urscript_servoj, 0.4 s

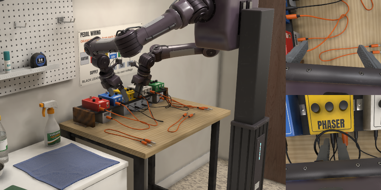R joints 36 7 -51 66 -45 -64 91, 555 -1 109, 31 0 -95, 1 -100 0, 16. L joints 41 57 -53 83 -78 5 4, 446 265 182, -10 -46 -88, -98 21 0, 110. Torso joints 913. Base. Camera -833 1639 741, 61 -74 -28, -77 -64 1
servoj([0.6202, 0.1288, -0.8889, 1.1503, -0.7806, -1.1201, 1.5799]) # right
rq_move(219) # right
servoj([0.7218, 0.9906, -0.9259, 1.4532, -1.3656, 0.0814, 0.0669]) # left
rq_move(0) # left
set_torso([0.913])
set_base([0.000, 0.000, 0.0000])

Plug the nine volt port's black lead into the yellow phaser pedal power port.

servoj([0.5748, 0.0912, -0.7133, 1.2752, -0.9691, -1.2852, 1.6315]) # right
set_base([0.000, 0.000, 0.0002])
